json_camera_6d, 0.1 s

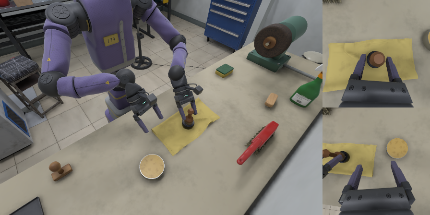R -30 53 569, 48 82 30, -65 56 -51, 68. L 118 28 672, 32 93 16, -88 35 -33, 49. Camera 1414, 1 -66 -75
{"right": {"position": [-0.030, 0.053, 0.569], "rotation": [0.591, -0.052, -0.805, -0.648, 0.564, -0.512], "gripper": 0.068}, "left": {"position": [0.118, 0.028, 0.672], "rotation": [0.361, 0.033, -0.932, -0.876, 0.355, -0.327], "gripper": 0.049}}

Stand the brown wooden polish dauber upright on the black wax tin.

{"right": {"position": [-0.030, 0.054, 0.569], "rotation": [0.591, -0.052, -0.805, -0.648, 0.565, -0.511], "gripper": 0.068}, "left": {"position": [0.117, 0.027, 0.672], "rotation": [0.360, 0.032, -0.932, -0.876, 0.356, -0.326], "gripper": 0.049}}
